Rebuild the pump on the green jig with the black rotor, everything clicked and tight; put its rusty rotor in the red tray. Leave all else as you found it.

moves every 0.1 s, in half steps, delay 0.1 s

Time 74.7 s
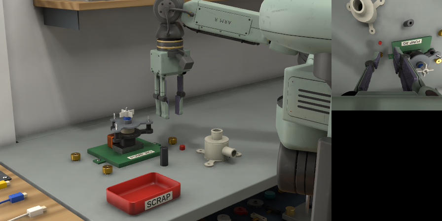C516 R499584551500600500413500451038e585546526

R425460485500550500500
R420468484500554500500
R415478484501556502500e420492504
R422492484501550502500
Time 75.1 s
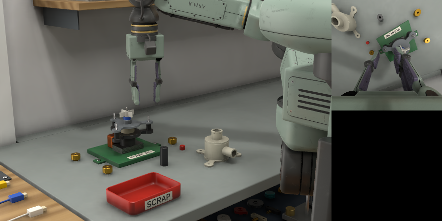C516 R483576548500600500401500484038e570539525

R444516490500536500500
R468534494500522500500
R486538497
R496532500
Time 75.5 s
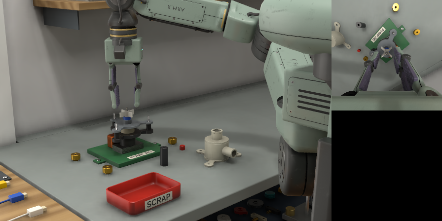C516 R473580545501600500400501507038e559539526

R501520502501500502500
R501512502
R502508499
R499506498500500500480
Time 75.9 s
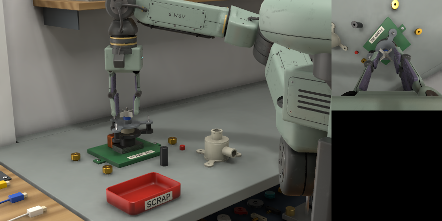C516 R473583546500600500400500508038e560541527

hold
R500500500
hold
hold
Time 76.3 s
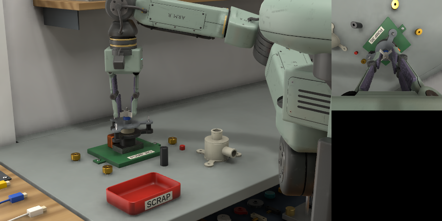C516 R473584546500600500400500508026e560542527

hold
hold
hold
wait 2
R500482500
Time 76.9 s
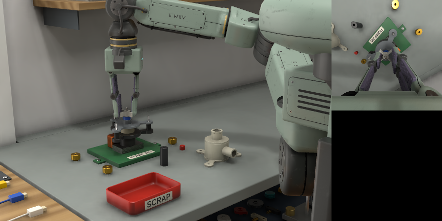C516 R473584546500600500400500508026e560542527

R500460500
R500442500
R496438498
R485454488
